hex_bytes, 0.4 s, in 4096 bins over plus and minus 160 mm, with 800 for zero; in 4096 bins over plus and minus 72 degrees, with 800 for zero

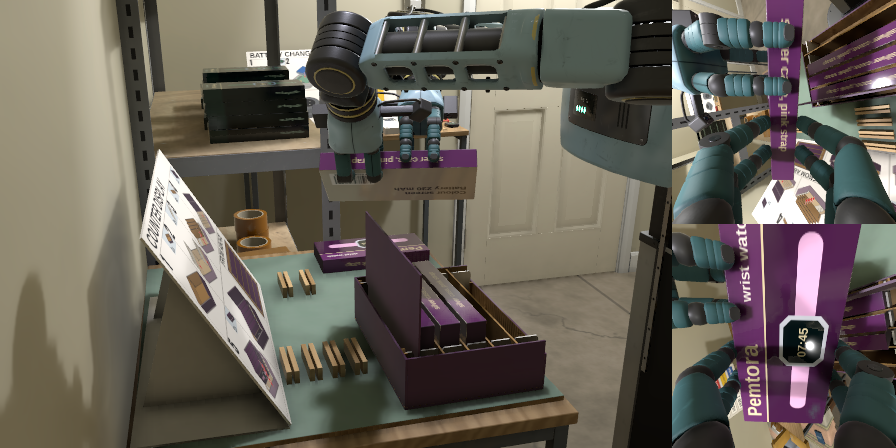R 112 251 919, -8 71 -70, 9 70 71, 88, tips 19 -51 132, 19 54 132, -19 53 132, -19 -52 132. L 32 225 889, 12 69 71, -6 72 -69, 24, tips 19 19 131, 19 -21 131, -19 -21 132, -19 19 131. Base. Camera 525, -1 34 94, 100 2 0

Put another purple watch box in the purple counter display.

7FD80A72280080080029680167D80D800A80835800A2D8238005AC83780B7F8800800800800F2C80072578E8009247368009317328006CC734800800800
